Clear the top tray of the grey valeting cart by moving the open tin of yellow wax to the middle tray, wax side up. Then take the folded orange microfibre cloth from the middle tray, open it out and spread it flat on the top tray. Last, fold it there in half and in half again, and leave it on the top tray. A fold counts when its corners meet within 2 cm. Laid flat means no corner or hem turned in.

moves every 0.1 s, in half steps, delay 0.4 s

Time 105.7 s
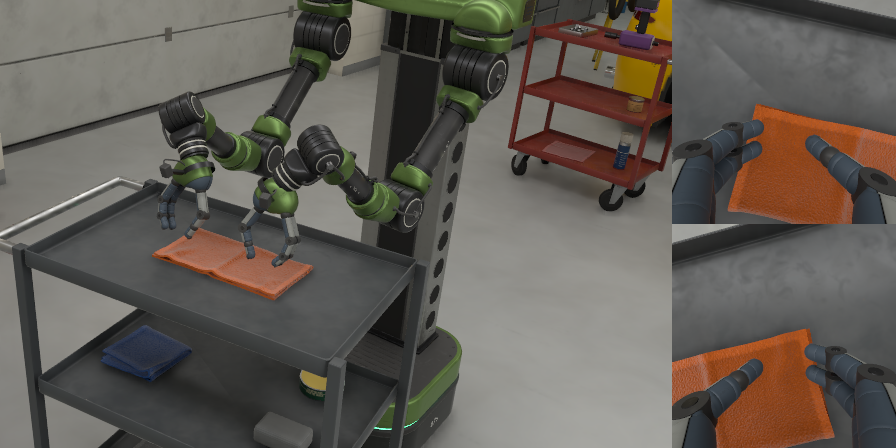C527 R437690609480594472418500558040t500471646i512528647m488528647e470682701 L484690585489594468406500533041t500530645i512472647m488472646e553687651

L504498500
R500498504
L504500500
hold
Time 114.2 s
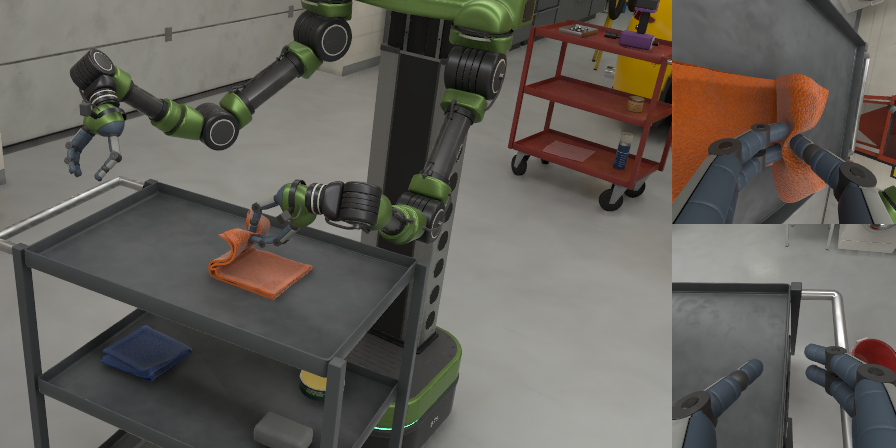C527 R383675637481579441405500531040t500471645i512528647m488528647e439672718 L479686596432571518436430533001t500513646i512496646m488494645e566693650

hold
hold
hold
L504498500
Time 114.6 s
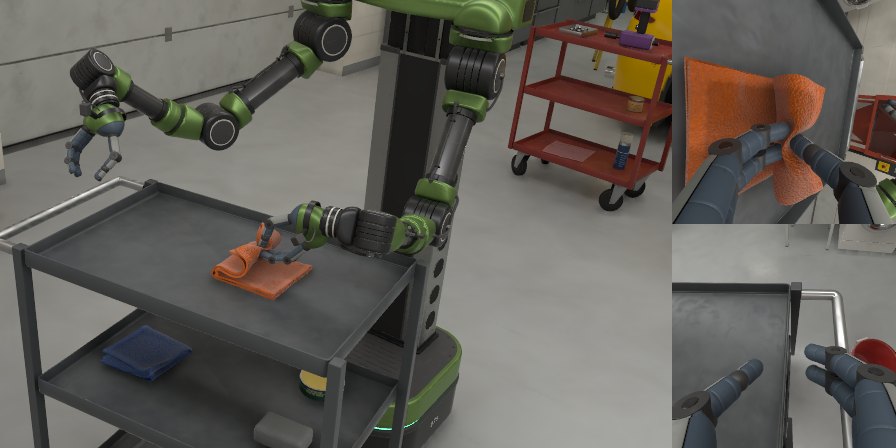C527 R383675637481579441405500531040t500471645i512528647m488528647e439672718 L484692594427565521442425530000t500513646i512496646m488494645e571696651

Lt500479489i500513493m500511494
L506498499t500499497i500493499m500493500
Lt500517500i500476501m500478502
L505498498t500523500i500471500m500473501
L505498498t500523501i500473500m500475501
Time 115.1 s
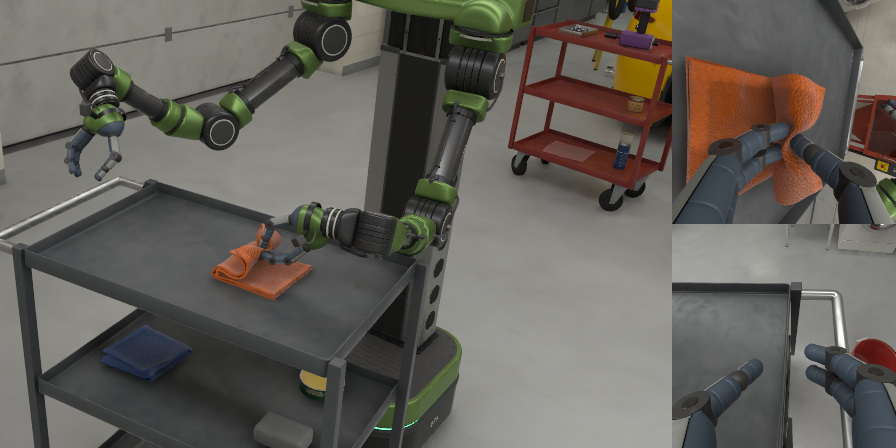C527 R383675637481579441405500531040t500471645i512528647m488528647e439672718 L485692594427565521442425530001t500513646i512496646m488494645e571696651

L506498499t500511500i500486500m500487500
L506498499t500503500i500495500m500496500
Lt500499500
L506498499i500501500
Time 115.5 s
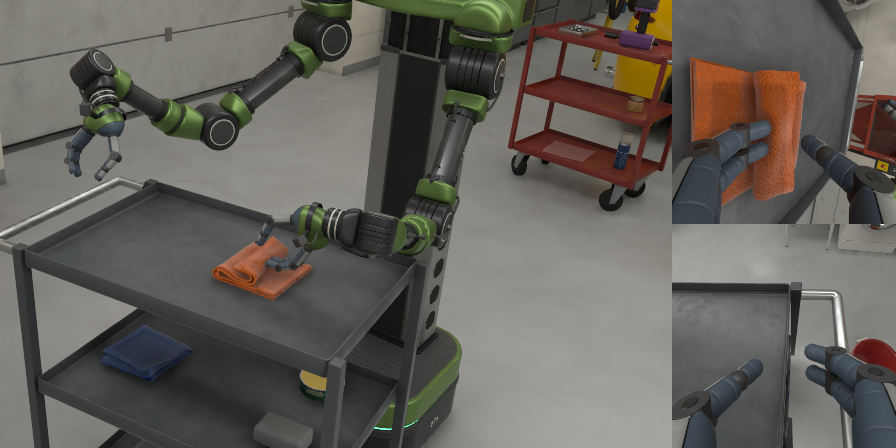C527 R383675637481579441405500531040t500471645i512528647m488528647e439672718 L485692594427565521442425530039t500529646i512474647m488473647e572696651

hold
L506500499
hold
L506500499
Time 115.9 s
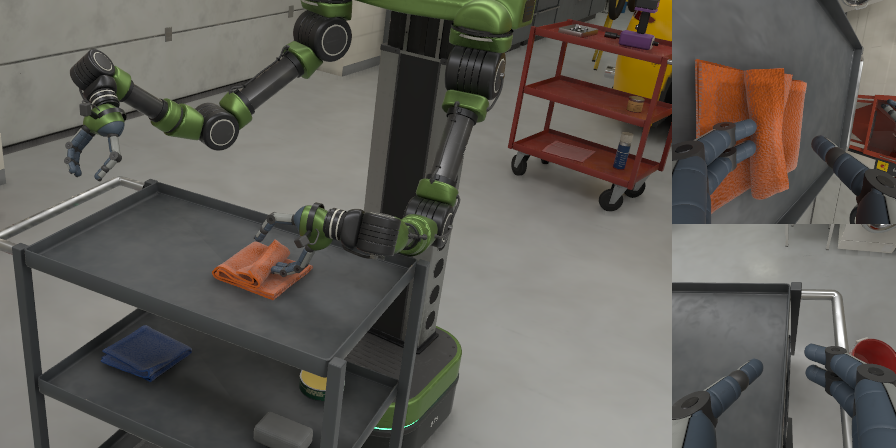C527 R383675637481579441405500531040t500471645i512528647m488528647e439672718 L486692593427565521442424530054t500536646i512465647m488465647e572696651

hold
L506498499
hold
L506498499
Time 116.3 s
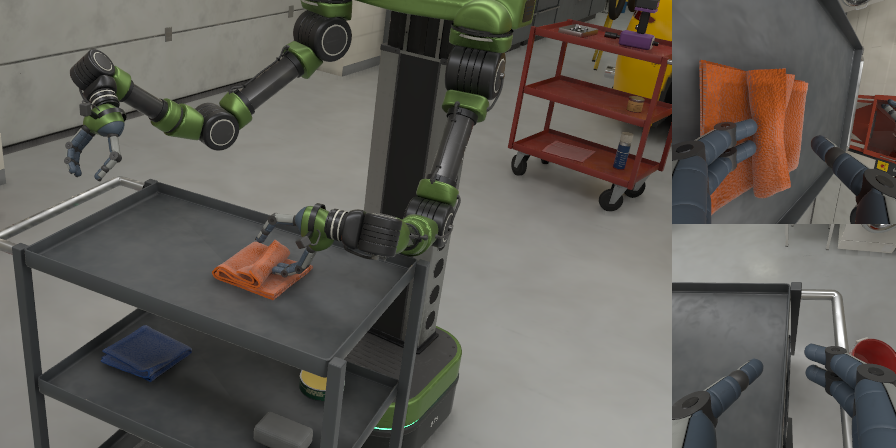C527 R383675637481579441405500531040t500471645i512528647m488528647e439672718 L486692593427565521442424530053t500535646i512466647m488465647e572696651

hold
L506498499
L506498499
hold
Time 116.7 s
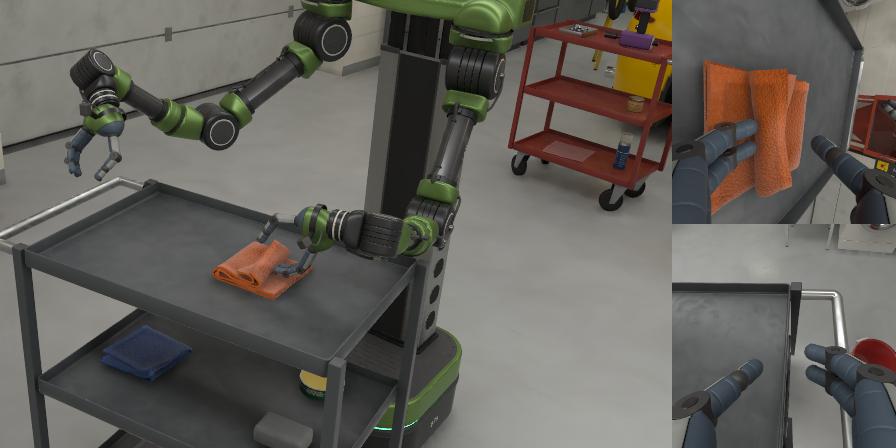C527 R383675637481579441405500531040t500471645i512528647m488528647e439672718 L487692593427565521442424530053t500535646i512466647m488465647e573696651

hold
hold
hold
hold
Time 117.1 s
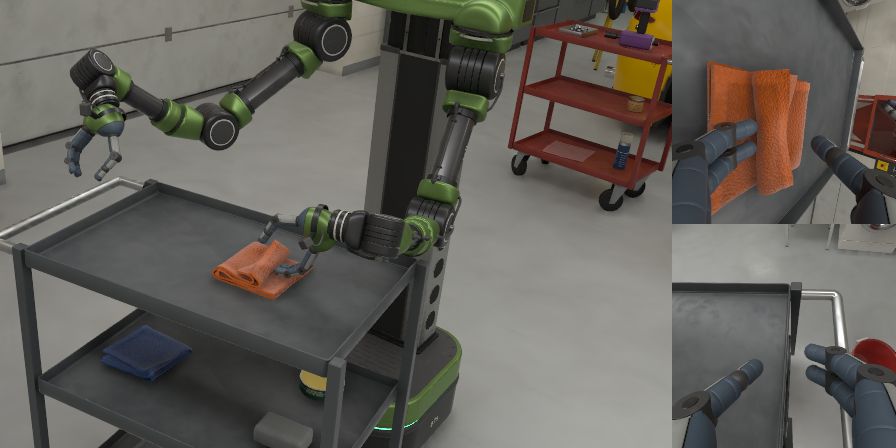C527 R383675637481579441405500531040t500471645i512528647m488528647e439672718 L488692592427565521442424530053t500535646i512466647m488465647e573696651

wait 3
L502496499495500494500t500506500i500494500m500495500
L503494497489498485500
L503490497482498475500m500495500
L501488497479496468500
L500486496474496463500
L502488495474496461500
L502486495474496461500
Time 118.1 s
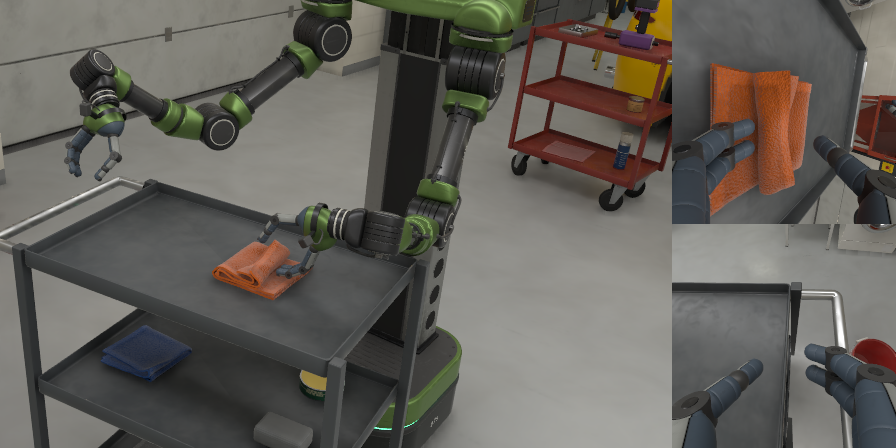C527 R383675637481579441405500531040t500471645i512528647m488528647e439672718 L488692592429568519439427532060t500539646i512462647m488463647e572695650

L500488496474496463500
L497490497476498462500
L492492497476498462500
L485498500477498460500
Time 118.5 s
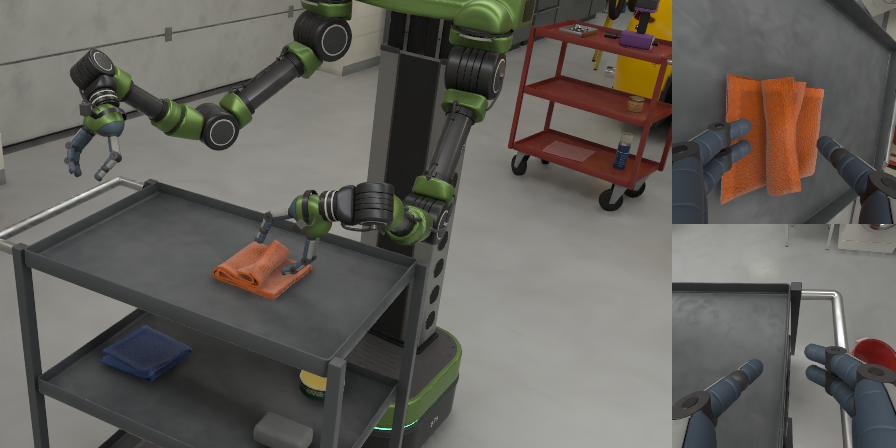C527 R383675637481579441405500531040t500471645i512528647m488528647e439672718 L488691591445583506425447540064t500541646i512460647m488460647e568693649

L476502505477498460500
L472506506479500459500
L469506505479500459500
L469510505480500461500
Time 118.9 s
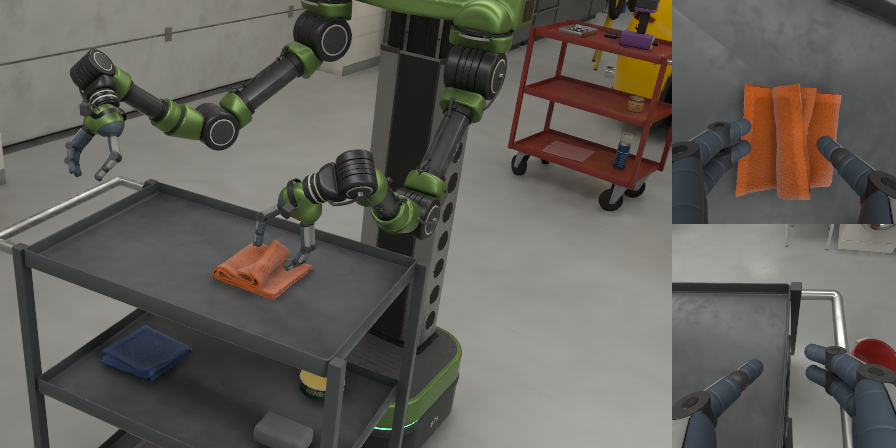C527 R383675637481579441405500531040t500471645i512528647m488528647e439672718 L488689589465593492415472545064t500541646i512460647m488460647e562689647

L472514506479500463500
L481520507483500468500
L489522505487500475500
L495516504
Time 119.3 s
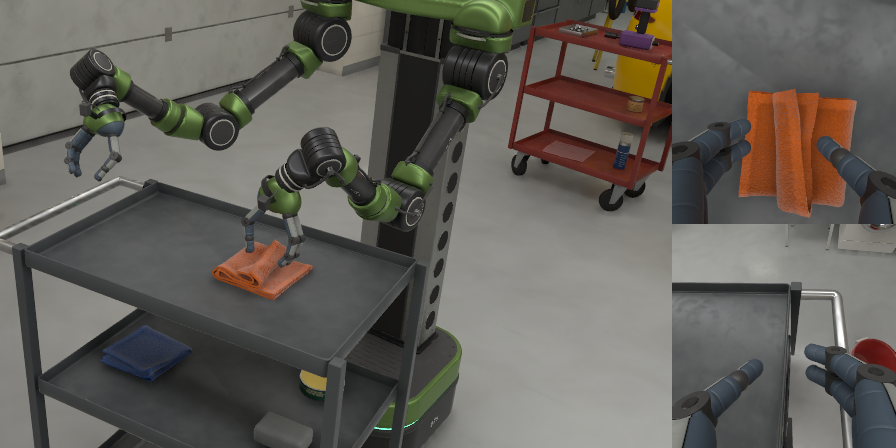C527 R383675637481579441405500531040t500471645i512528647m488528647e439672718 L484690589489597479411500546064t500541646i512460647m488460647e552684648

hold
hold
hold
hold
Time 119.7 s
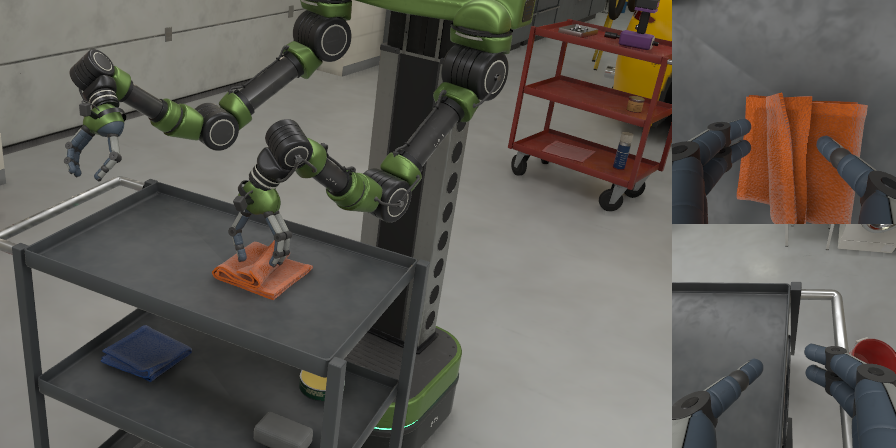C527 R382675637481579441405500531040t500471645i512528647m488528647e439672718 L480694590509595469414523545064t500541646i512460647m488460647e544681651

hold
hold
L504498500
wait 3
L509502496
L516506493
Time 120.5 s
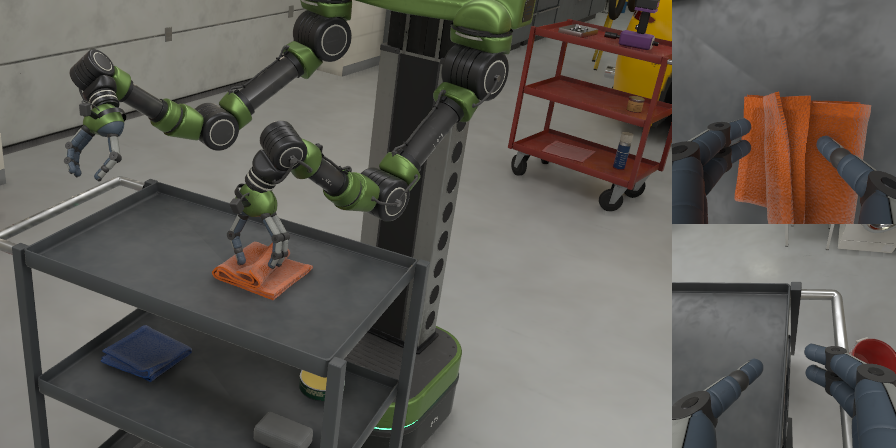C527 R382675637481579441405500531040t500471645i512528647m488528647e439672718 L480695590511594467414526544064t500541646i512460647m488460647e543681652

L524506489
L526502490
L528496489
L528492489
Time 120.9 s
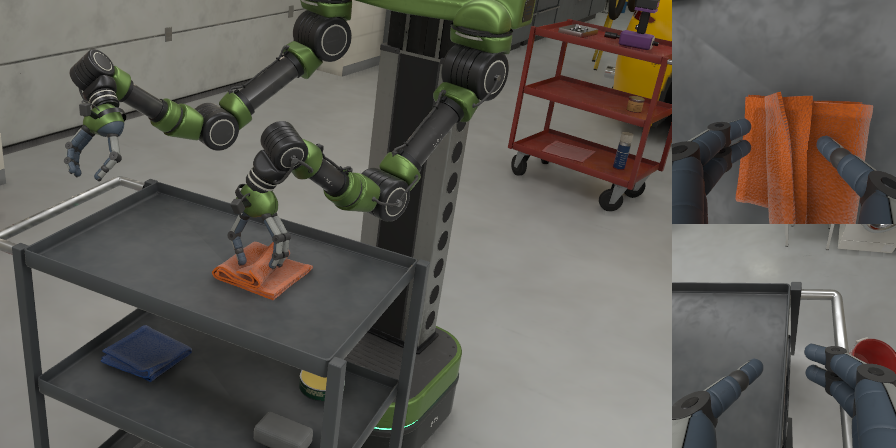C527 R382675637481579441405500531040t500471645i512528647m488528647e439672718 L481695590511594467414526544064t500541646i512460647m488460647e544681652

L528490489
L528486489
L529484487
L531482486
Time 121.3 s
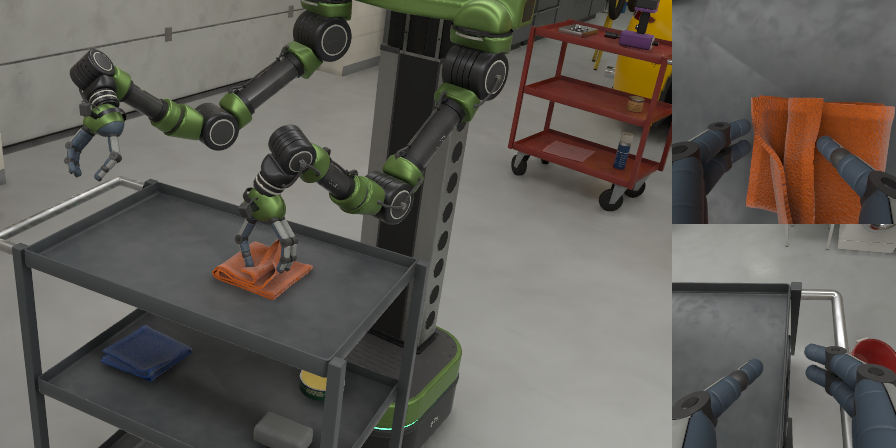C527 R383675637481579441405500531040t500471645i512528647m488528647e439672718 L485695588511594467414526544064t500541646i512460647m488460647e546682651

L533482485501500502500
L535480486502500505500
L537474485501502511500
L537466485499502516500
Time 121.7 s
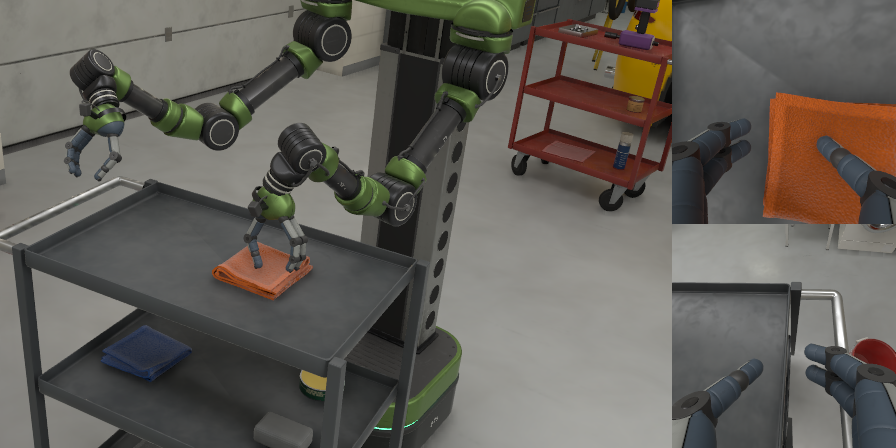C527 R383675637481579441405500531040t500471645i512528647m488528647e439672718 L489693585511594467414526544064t500541646i512460647m488460647e548683650

L531452490496502524500
L523442494492502530500
L518444496490502531500
L513454499490502527500
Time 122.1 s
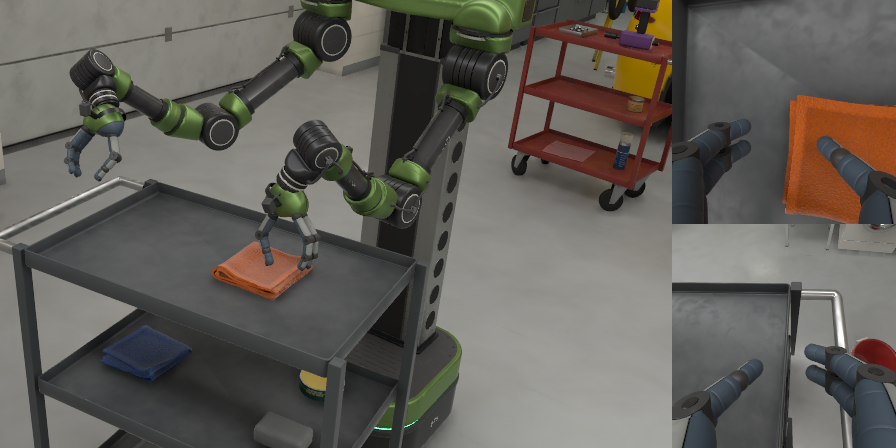C527 R383675637481579441405500531040t500471645i512528647m488528647e439672718 L495690583507594468414522545064t500541646i512460647m488460647e551683648

L509474500
hold
L503496501
hold
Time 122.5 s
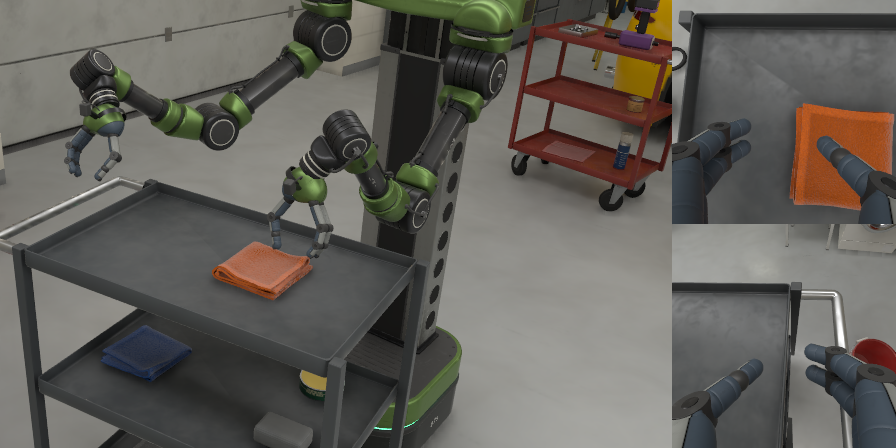C527 R383675637481579441405500531040t500471645i512528647m488528647e439672718 L499680581490593463411509546064t500541646i512460647m488460647e556685646

hold
L494516492502500495500
L485534482505500487500
L479552474507500481500
L477560473508498479500
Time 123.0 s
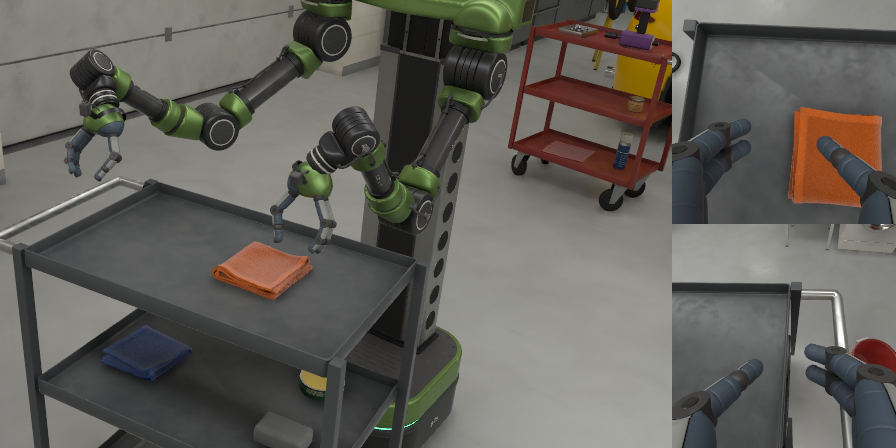C527 R383675637481579441405500531040t500471645i512528647m488528647e439672718 L499678581486591462411506546064t500541646i512460647m488460647e558686646

L479560474509498481500
L484554479508498483500
L493546485508498488500
L498538492
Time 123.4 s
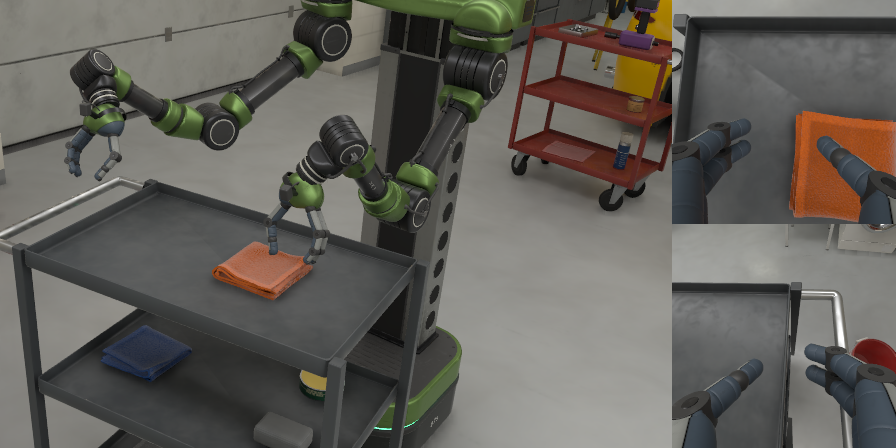C527 R383675637481579441405500531040t500471645i512528647m488528647e439672718 L496685578493593465412511546064t500541646i512460647m488460647e556684645

L503528497504500498500
L505520498
L508512498
L508508498
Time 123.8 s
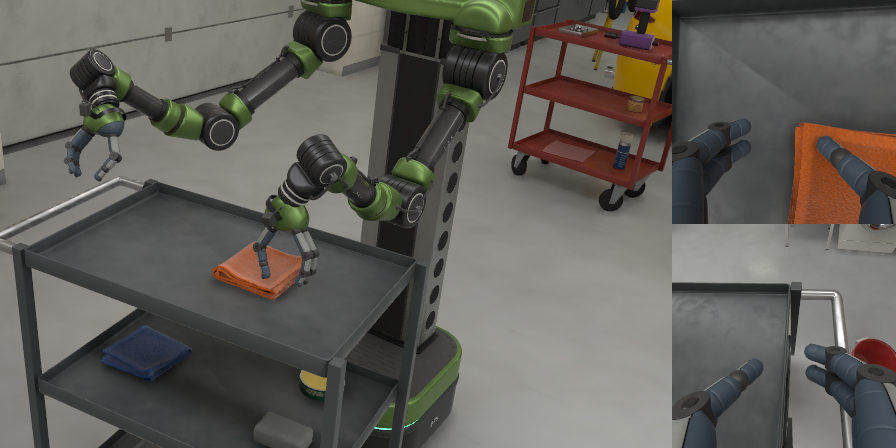C527 R383675637481579441405500531040t500471645i512528647m488528647e439672718 L494694574504595470413518545064t500541646i512460647m488460647e552681644

L508504498
L506500499
L506490499
L506480499
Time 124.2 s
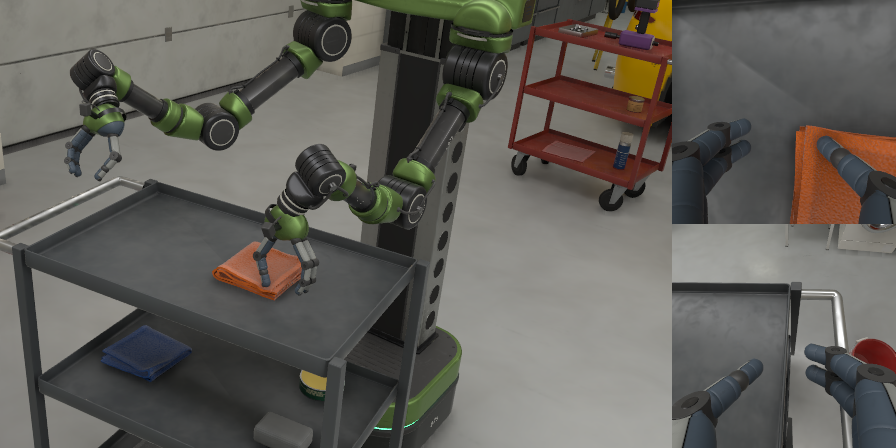C527 R383675637481579441405500531040t500471645i512528647m488528647e439672718 L494698574504596471413518546064t500541645i512460647m488460647e553681644

L510466502497500503500
L515454509495500509500
L522442519490502518500
L527436525487502526500
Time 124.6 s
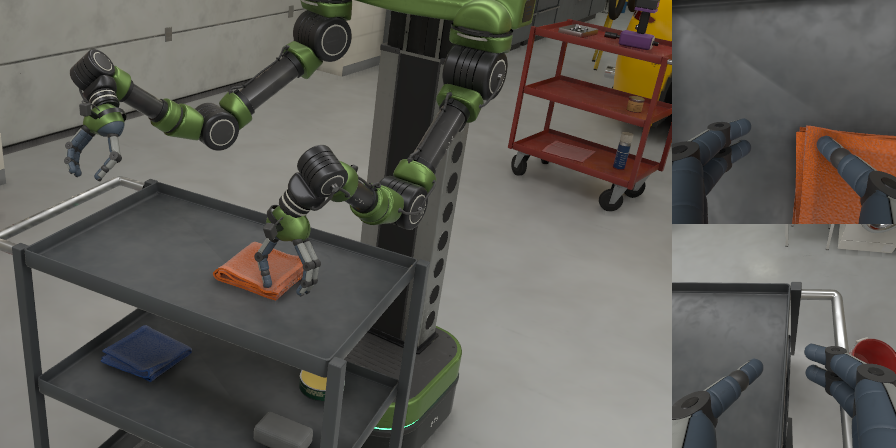C527 R383675637481579441405500531040t500471645i512528647m488528647e439672718 L495698573504596471413517546064t500541645i512460647m488460647e554682644

L527442525487502526500
L523454520489502520500
L515472513494502511500
hold
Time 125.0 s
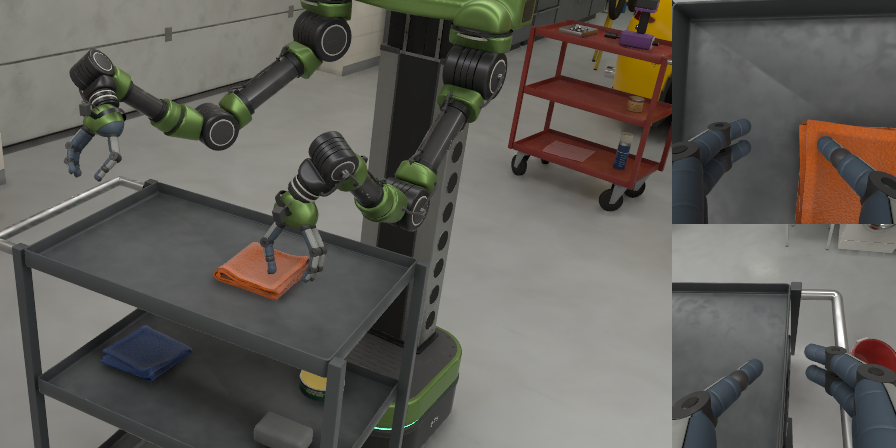C527 R383675637481579441405500531040t500471645i512528647m488528647e439672718 L497689575497594467412513546064t500541645i512460647m488460647e555682644

hold
hold
R511488510496502500500t500496500i500504500m500504500 L516486510497500503500t500504500i500496500m500496500
R518478520490504502500t500487500i500513500m500512500 L531472519492500506500t500508500i500492500m500492500
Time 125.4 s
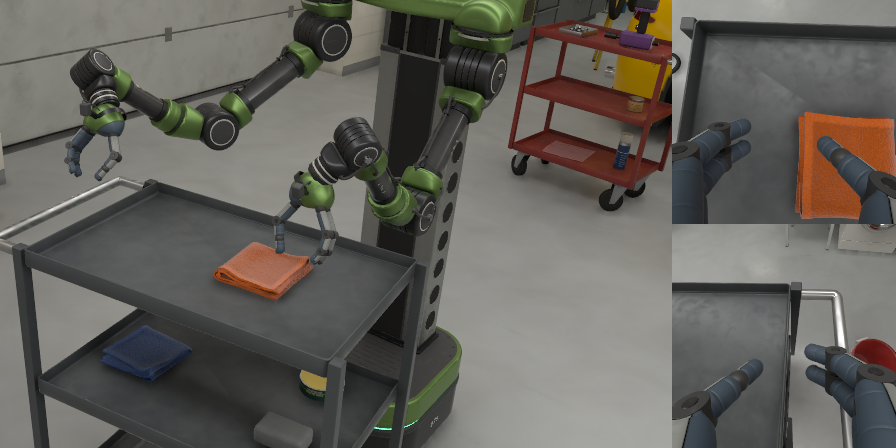C527 R383675637481579441405500531040t500471645i512528647m488528647e439672718 L500682578486591462412506546064t500541645i512460647m488460647e559687646

R529466535486506502500t500486500i500514500m500514500 L550452532485498511500
R538456544484506503500t500489500 L564438539482498515500
R542450549481506502500 L574432546480498518500
R543450551482504504500 L576430546476496520500
R542452549484502503500 L576432546477496522500
